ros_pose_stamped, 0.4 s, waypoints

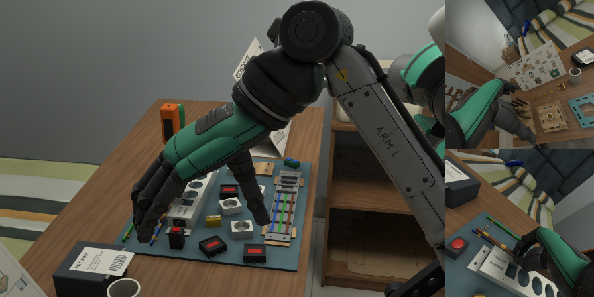R 602 -370 82, 7 -2 -100, 97 -22 7, 0, tips 15 40 125, 24 56 125, 6 55 126, -10 42 56, -22 42 51. L 497 299 462, 0 -1 -100, -100 0 0, 96, tips 15 12 123, 21 -106 124, 4 -106 125, -13 -107 122, -28 -104 102. Base. Camera 472 758 775, 1 -89 -45, -100 1 -3
right_pose: {position: {x: 0.6017, y: -0.3701, z: 0.0818}, orientation: {x: 0.780, y: 0.625, z: 0.023, w: 0.030}}
right_gripper: {position: 0.0000}
right_thumb: {thumb_x: 0.0150, thumb_y: 0.0403, thumb_z: 0.1247}
right_index: {index_x: 0.0237, index_y: 0.0555, index_z: 0.1250}
right_middle: {middle_x: 0.0062, middle_y: 0.0551, middle_z: 0.1256}
right_ring: {ring_x: -0.0101, ring_y: 0.0420, ring_z: 0.0563}
right_little: {little_x: -0.0220, little_y: 0.0420, little_z: 0.0510}
left_pose: {position: {x: 0.4967, y: 0.2989, z: 0.4619}, orientation: {x: 0.707, y: -0.707, z: 0.003, w: 0.001}}
left_gripper: {position: 0.0960}
left_thumb: {thumb_x: 0.0151, thumb_y: 0.0120, thumb_z: 0.1231}
left_index: {index_x: 0.0211, index_y: -0.1057, index_z: 0.1242}
left_middle: {middle_x: 0.0040, middle_y: -0.1062, middle_z: 0.1253}
left_ring: {ring_x: -0.0125, ring_y: -0.1069, ring_z: 0.1216}
left_little: {little_x: -0.0281, little_y: -0.1044, little_z: 0.1022}
base: {forward: 0.0000, left: 0.0000, turn_left: 0.000}

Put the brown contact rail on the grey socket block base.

right_pose: {position: {x: 0.4307, y: -0.3796, z: 0.0930}, orientation: {x: 0.780, y: 0.625, z: 0.021, w: 0.025}}
right_thumb: {thumb_x: 0.0166, thumb_y: 0.0555, thumb_z: 0.1190}
right_index: {index_x: 0.0224, index_y: 0.0489, index_z: 0.1224}
right_middle: {middle_x: 0.0055, middle_y: 0.0471, middle_z: 0.1217}
right_ring: {ring_x: -0.0105, ring_y: 0.0416, ring_z: 0.0568}
right_little: {little_x: -0.0216, little_y: 0.0421, little_z: 0.0507}
left_pose: {position: {x: 0.4963, y: 0.2988, z: 0.4621}, orientation: {x: 0.707, y: -0.707, z: 0.004, w: 0.000}}
base: {forward: -0.0001, left: 0.0000, turn_left: 0.000}
